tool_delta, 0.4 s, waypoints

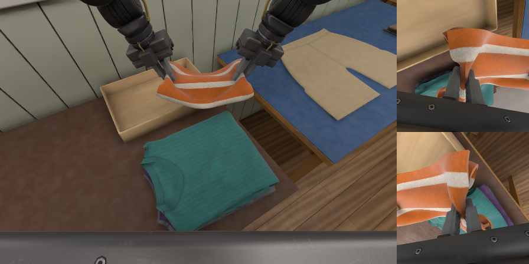R 121 363 442, -38 93 0, 93 38 0, 11. L -87 364 440, 38 92 0, 92 -38 -1, 11. Base. Head 0 56. Camera 564, 0 83 56, 100 0 0

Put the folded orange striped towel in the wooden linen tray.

R499501498500500499495 L499499499501500499496 B520502610
